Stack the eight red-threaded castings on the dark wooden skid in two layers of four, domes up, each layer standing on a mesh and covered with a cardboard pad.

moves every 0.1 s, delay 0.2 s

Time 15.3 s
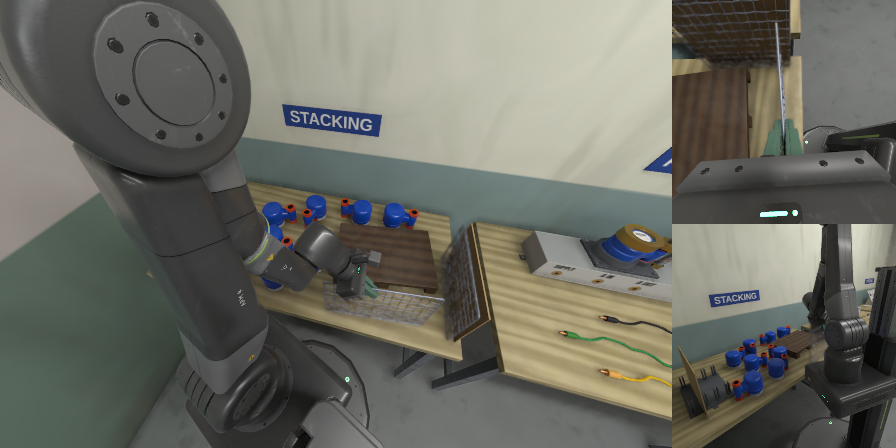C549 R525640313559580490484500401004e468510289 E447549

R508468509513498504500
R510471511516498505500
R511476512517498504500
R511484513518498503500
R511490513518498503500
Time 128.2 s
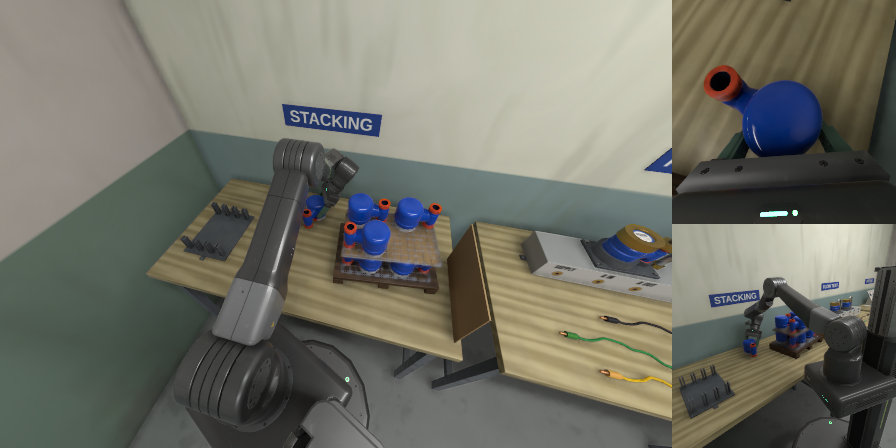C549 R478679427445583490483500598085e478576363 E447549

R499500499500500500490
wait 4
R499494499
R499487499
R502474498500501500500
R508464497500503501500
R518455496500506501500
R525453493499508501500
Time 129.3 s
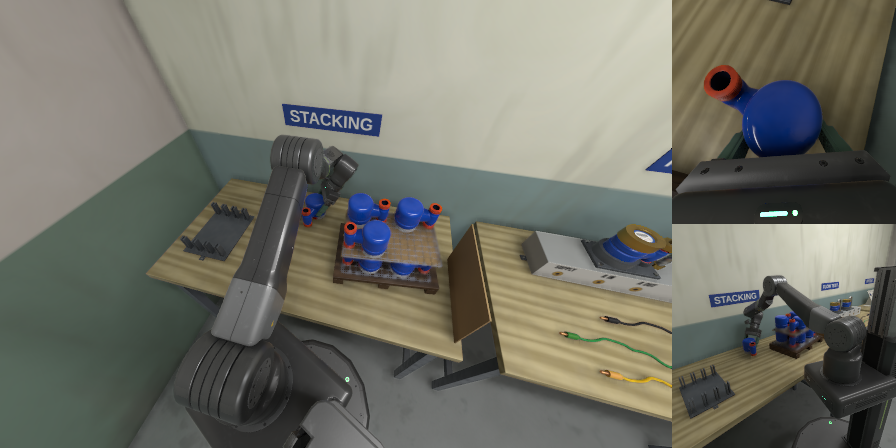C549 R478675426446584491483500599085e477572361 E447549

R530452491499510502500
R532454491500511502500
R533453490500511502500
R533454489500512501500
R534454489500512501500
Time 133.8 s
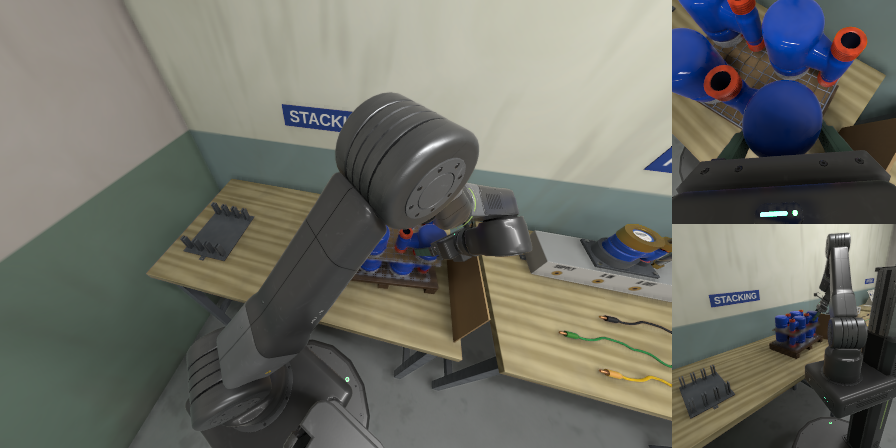C549 R569640349474583550589500546085e514532298 E447549

hold
hold
R499500499
hold
hold
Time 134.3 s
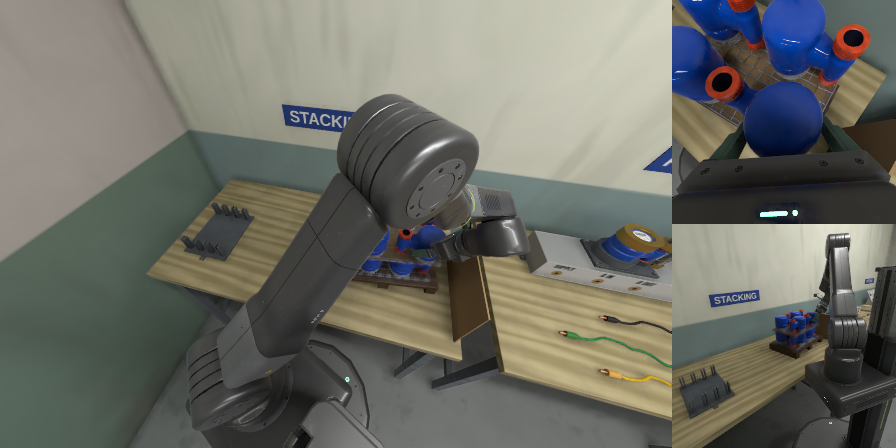C549 R569641350474583550589500546099e514532298 E447549

hold
hold
hold
R498499500
R497499501
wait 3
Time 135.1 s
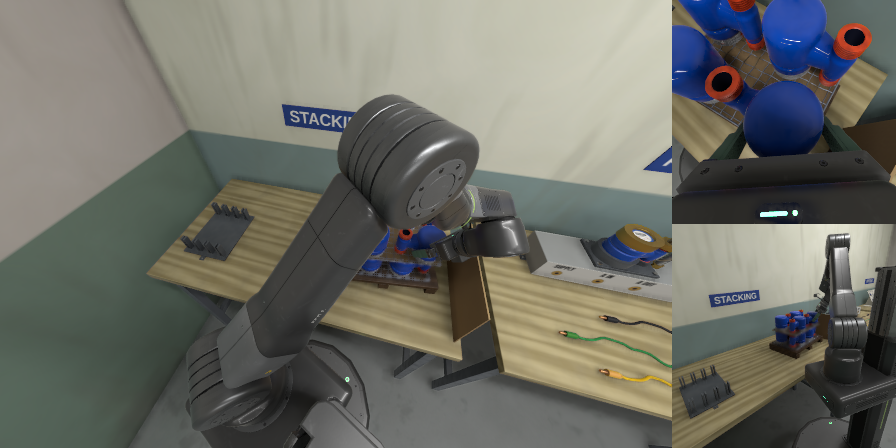C549 R568641350474583550589500546099e514533299 E447549

R500491496
R502482493
R504471490
R505465487500501500500
R510464483501504500500
R513470481501509500460
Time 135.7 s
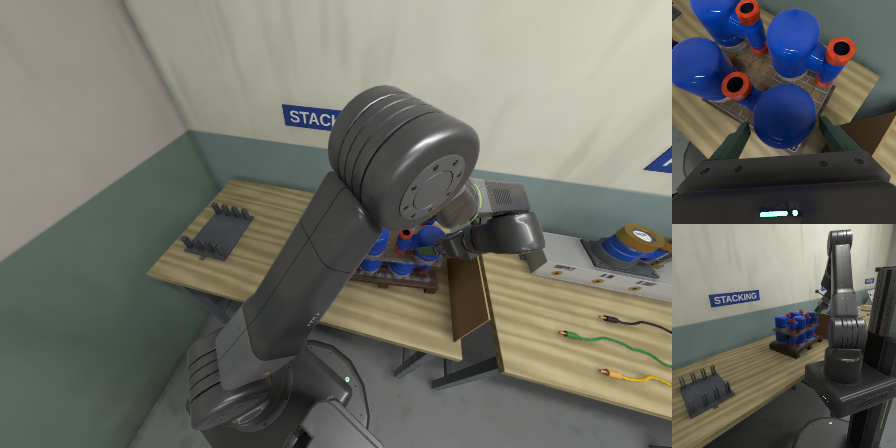C549 R570632346474583550589500546099e512530296 E447549

R516481481501513500460
R518490481501516500460
R519496481501518500500
R518499481501518500500
R518500482501518500500
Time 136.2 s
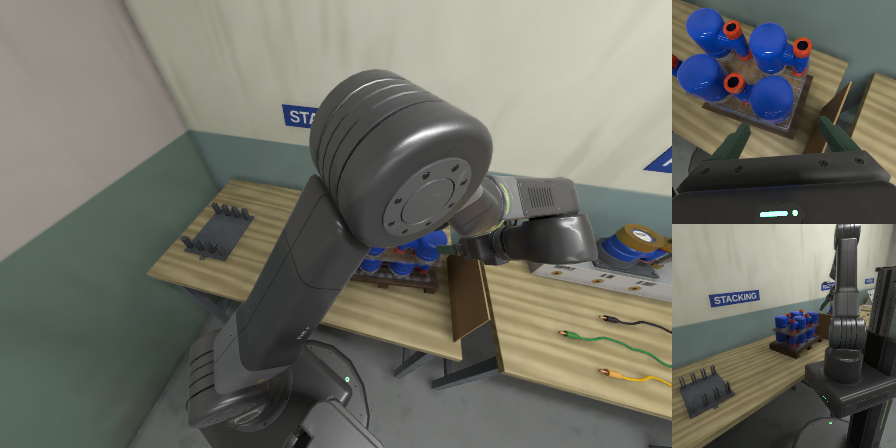C549 R579621336486582556597500525099e508525288 E447549

R519500482501518500500
R518502482501518499460
R518504483501517499474
R515507487501515500500
R512510491501512500500
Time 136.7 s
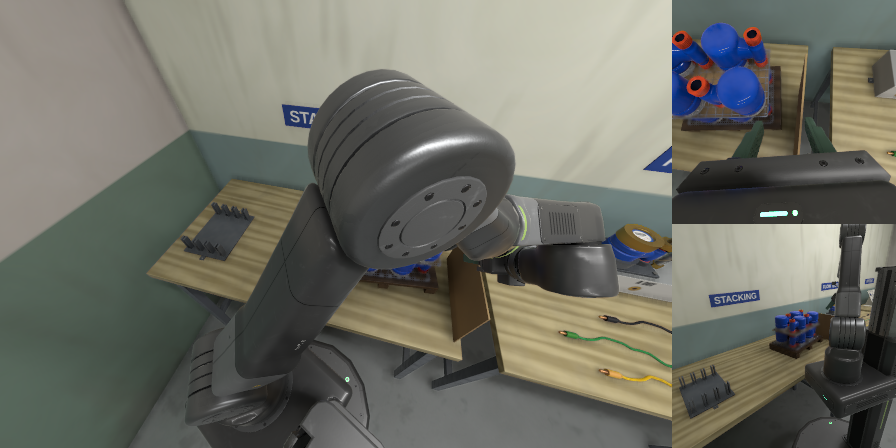C549 R590622326506580559600499491059e508523282 E447549

R508510496501508500500
R504508500500504500500
R501505501
R499503501500500499500
hold
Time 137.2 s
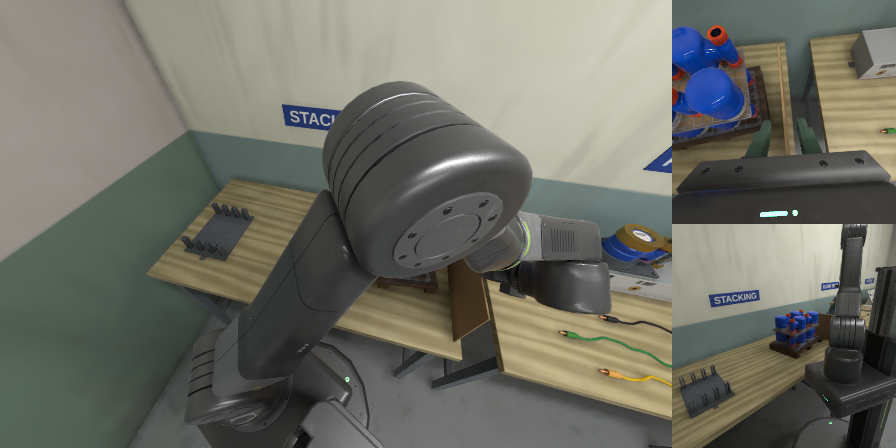C549 R596627323515580559597500475036e510525281 E447549

hold
hold
R500507503
R501517507
R502524511
R502525511499500500500
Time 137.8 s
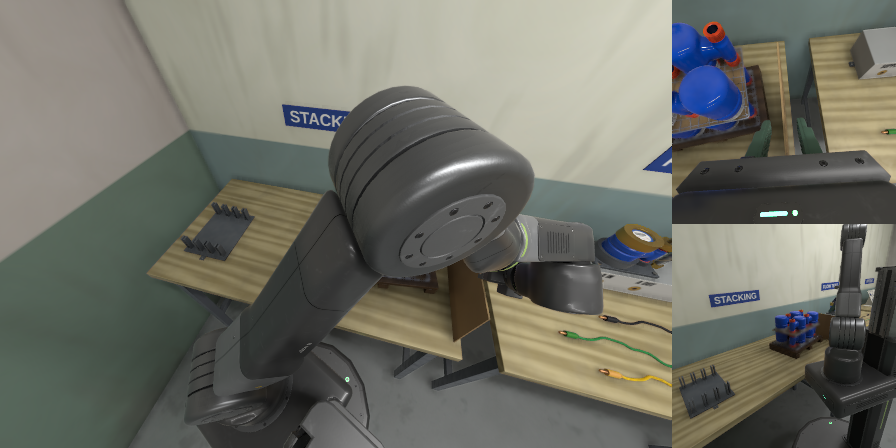C549 R596630325515579559597500475036e512526282 E447549

R501521508
R500515506500500500464
R499508504
R499504502
hold
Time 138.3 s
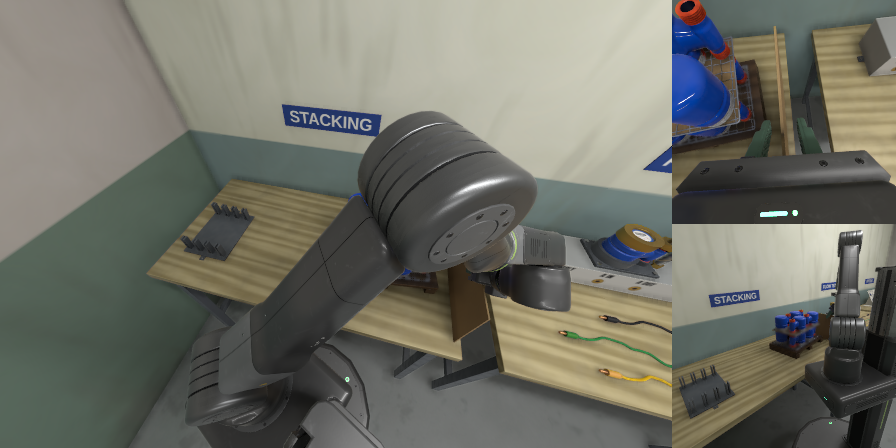C549 R597641329515580558597500475036e518531286 E447549

hold
hold
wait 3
R499494500
R498487500
R497477501501498498500
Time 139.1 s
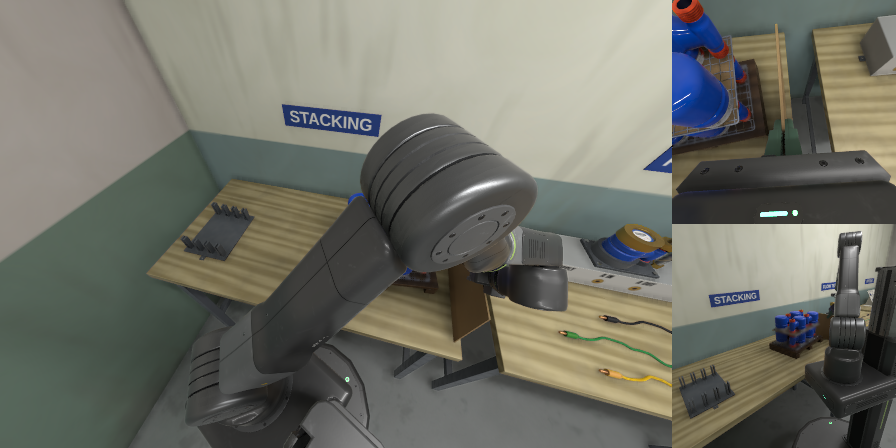C549 R597642330515580558597500475003e519532286 E447549

R496471503503496496500
R495471506505493493500
R493474509506490490500
R492477510508488489500
R492479510508488488500
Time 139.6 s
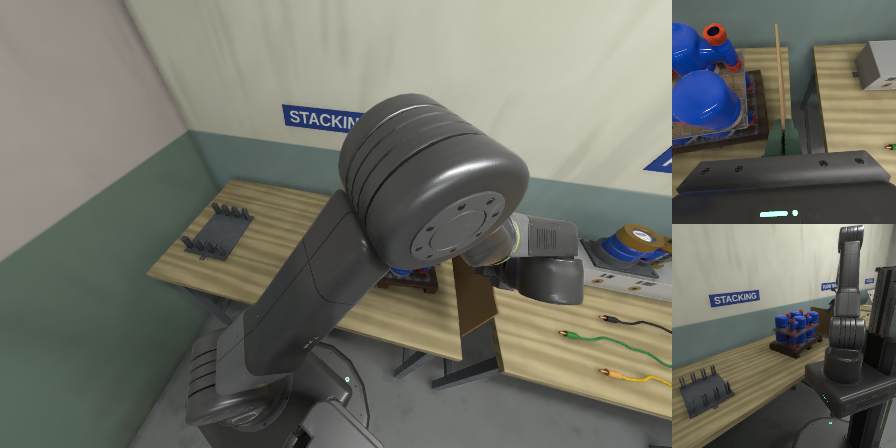C549 R596630331516577562598495481003e513527284 E447549

R492480510508488488500
R490481511508488488500
R490482511508488488500
R489482510508488488500
R489482510508488487500
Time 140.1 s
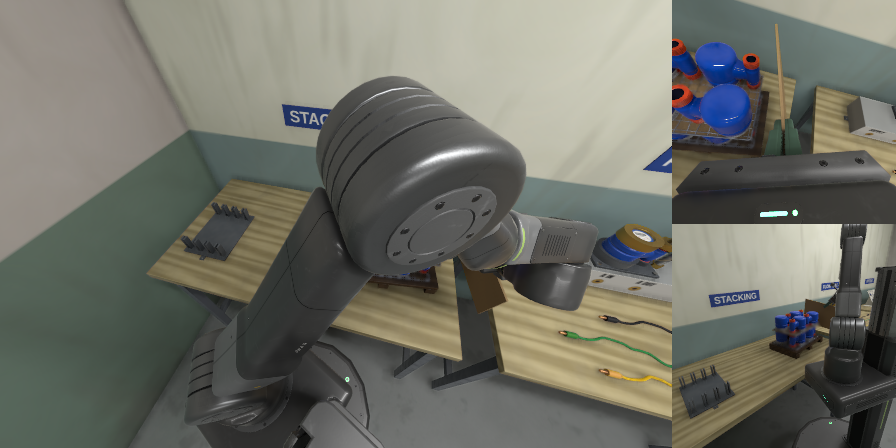C549 R592619337516563576597474501003e509524281 E447549

R489482510509488487500
R488483509509488488500
R487484509508488488500
R486485509508488488500
R485486509508488488500
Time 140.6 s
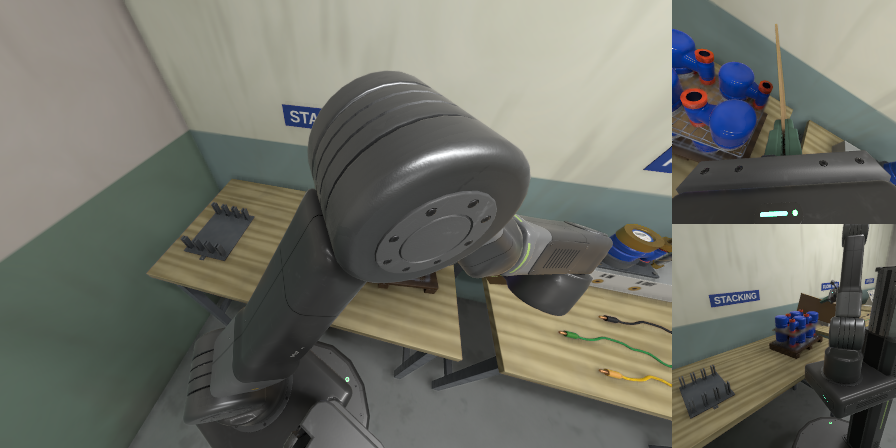C549 R587610343511546588585450516003e508523279 E447549

R483488508507488488500
R481490507507487488500
R479492507507487488500
R477495506507487488500
R475496505507486489500
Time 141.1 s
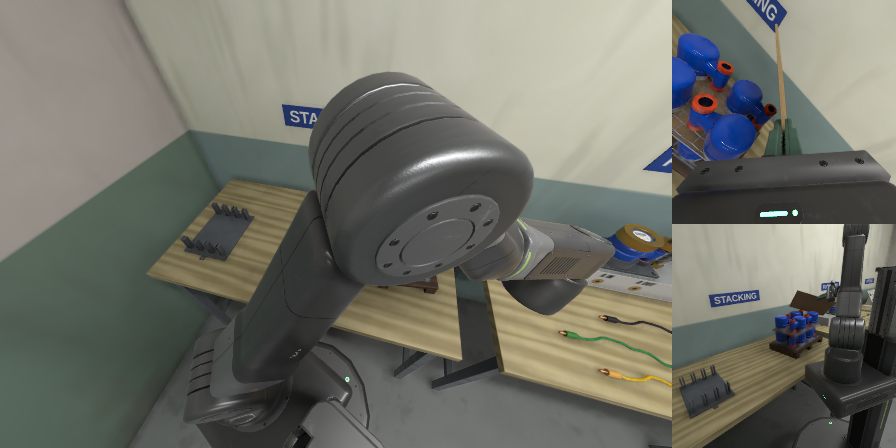C549 R579603347498532595566430525003e508523279 E447549

R474498504506486489500
R474499504506486488500
R472500503506486489500
R471502501506486489500
R471503500506485489500
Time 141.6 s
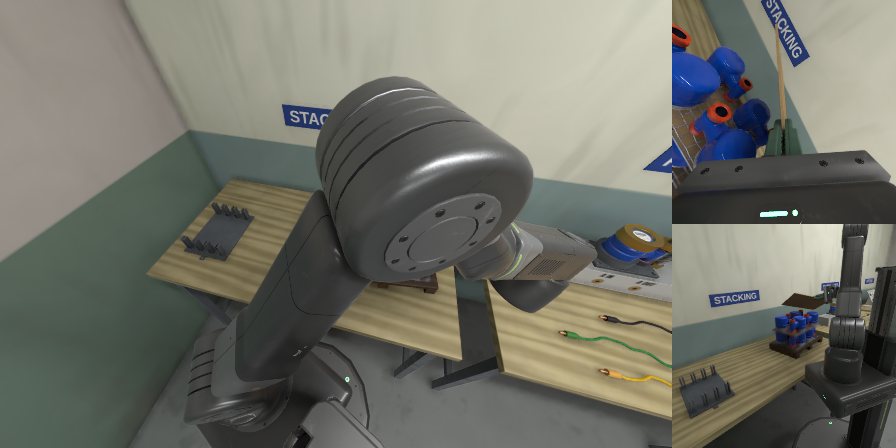C549 R566602350480523595541414530003e509524280 E447549

R471505500505485489500
R471508501505486489500
R475510500505488491500
R480511499503490493500
R486511499502494495500
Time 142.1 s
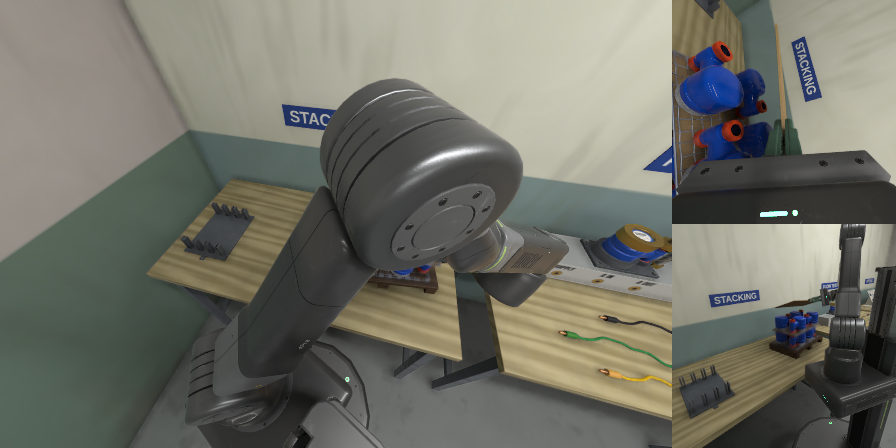C549 R551604351459520589514405528003e510525283 E447549

R491510500501497497500
R496507500501498499500
R498503500
hold
hold
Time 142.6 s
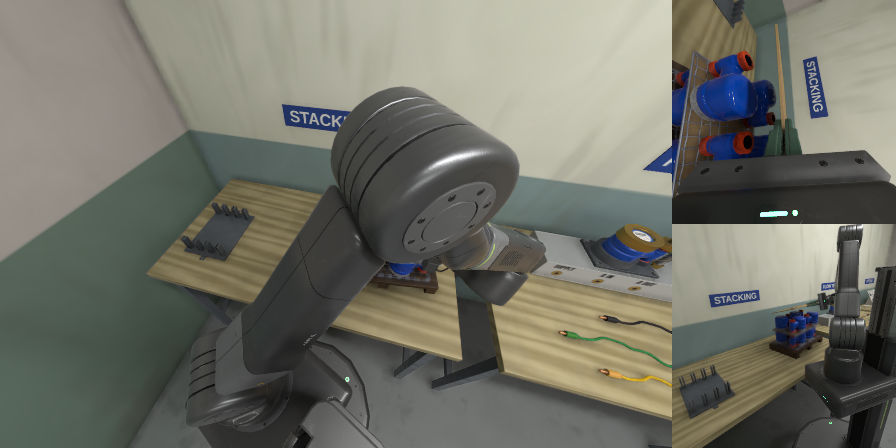C549 R545610351451520585504403525003e513527286 E447549

R499503500
R499508500500501499500
R499511500
R498510500
R498508500
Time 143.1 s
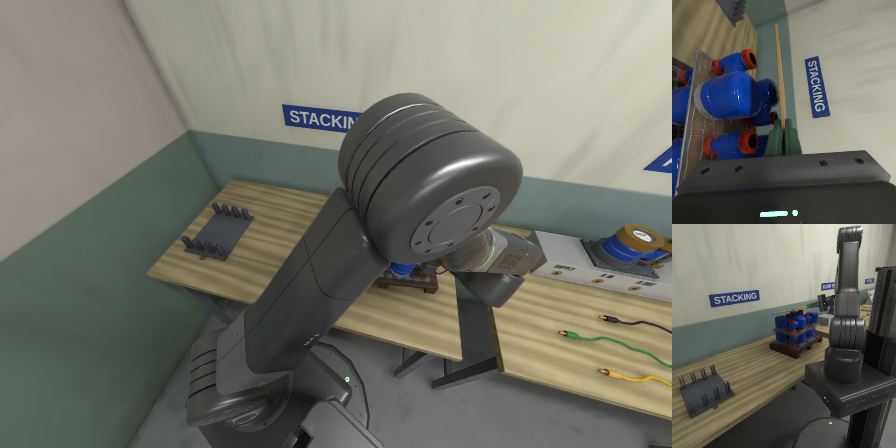C549 R545613351451520585503403525003e514528286 E447549

R498506500500500500540
R499503499500500500540
R499501499499500500540
R499500500499500500540
R498499500500500500530
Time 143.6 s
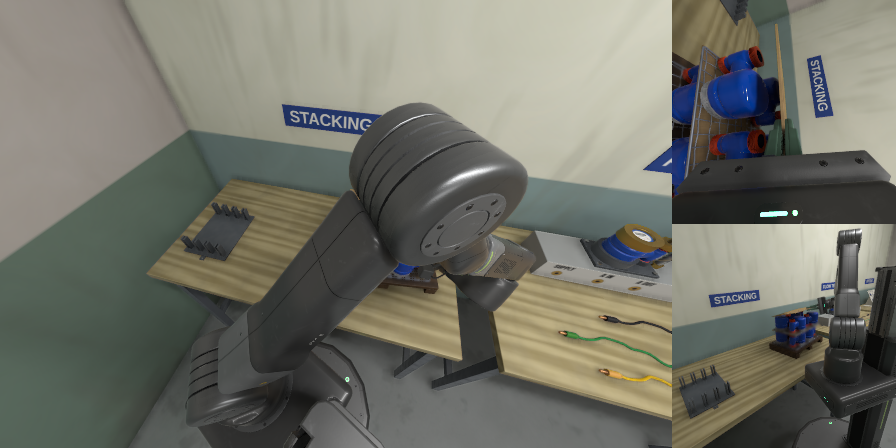C549 R545616351451520585503403524011e516530287 E447549

hold
hold
hold
hold
hold
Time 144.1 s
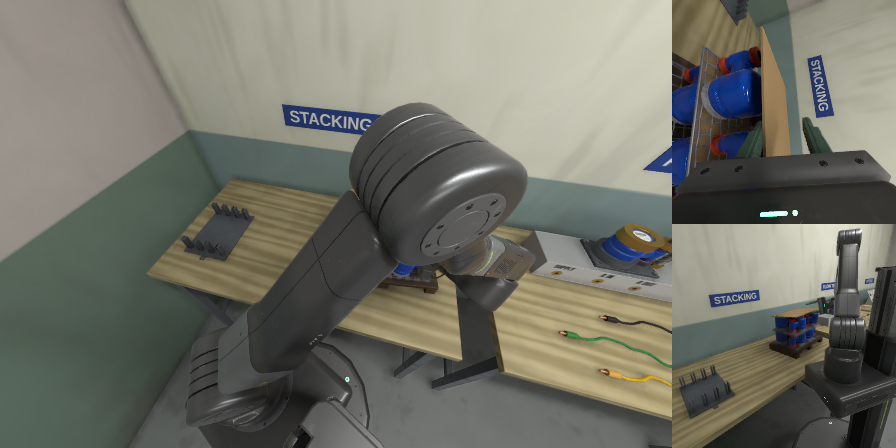C549 R544616351451520585503403524052e516530287 E447549

R499499500496500500500
R499499501493500501500
R498500501491500501500
R498501501490500501500
R499500500489500501500
R499500496488500501500
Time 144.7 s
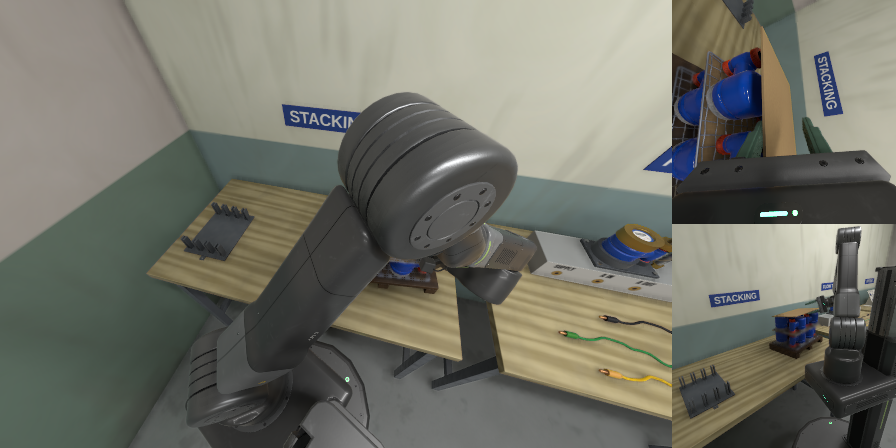C549 R544617351451528582505406535052e514528287 E447549

R496500479487500502500
R493500463487500502500
R494499467487500501500
R496499482487500501500
R498499493491499501500
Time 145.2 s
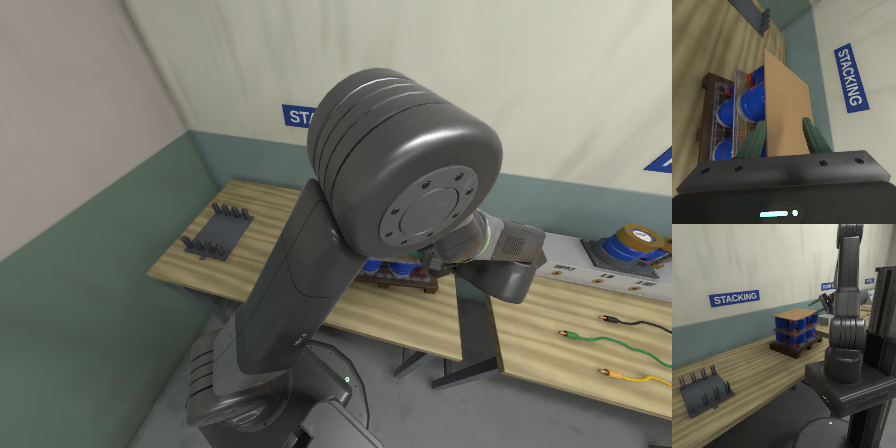C549 R543617341450545574508417556052e508524285 E447549

R498498498496499501500
hold
hold
hold
R499496493
R500492486500500500540
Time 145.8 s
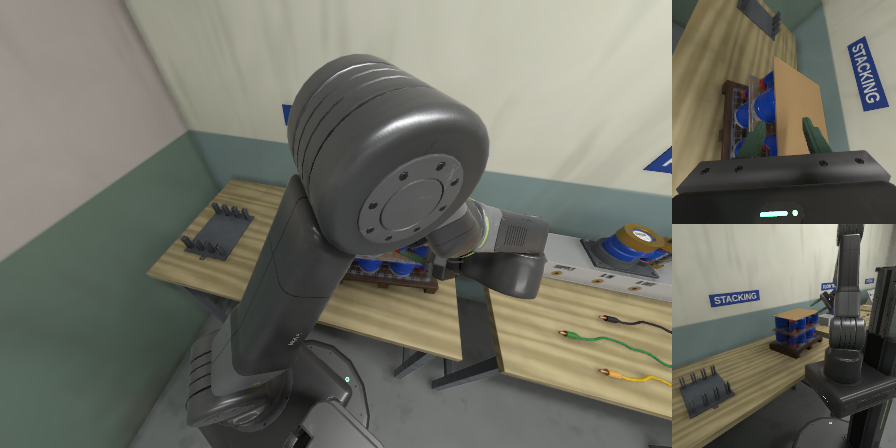C549 R543616338448552568508424565052e505522284 E447549

R500490481500500500540
R500490481500500500540
R500492485500500500540
R499495490500500499540
R499497495500500500521
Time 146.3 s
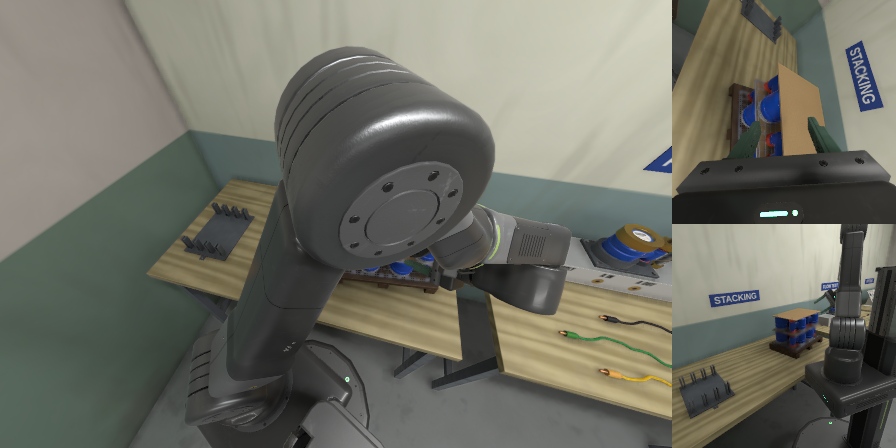C549 R543612330449552568509424565078e503520281 E447549

hold
R499499500
hold
hold
hold
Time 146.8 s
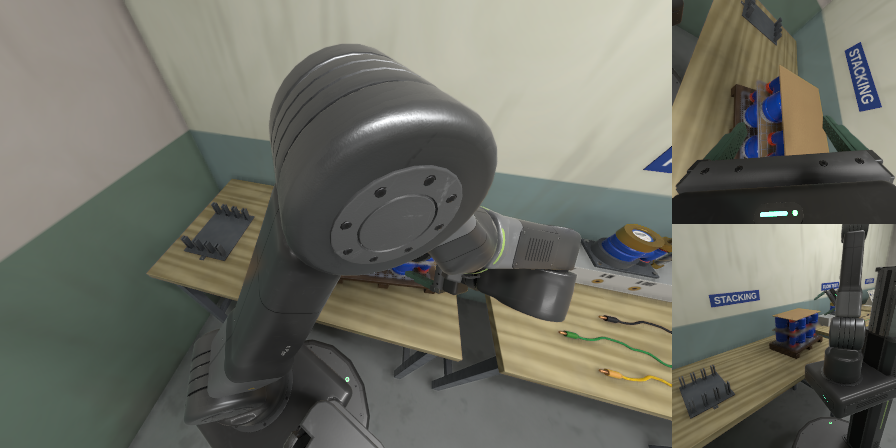C549 R544611328448552568509424565110e502520279 E447549

hold
hold
hold
hold
hold
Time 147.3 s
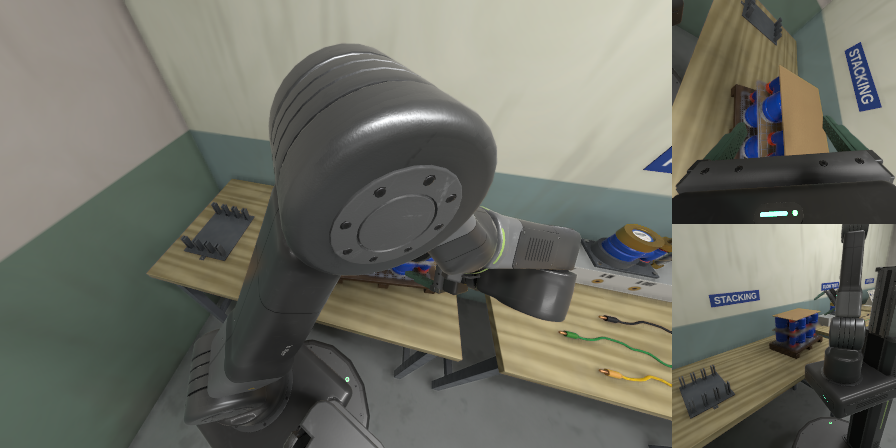C549 R544611328448552568509424565110e502520279 E447549

done
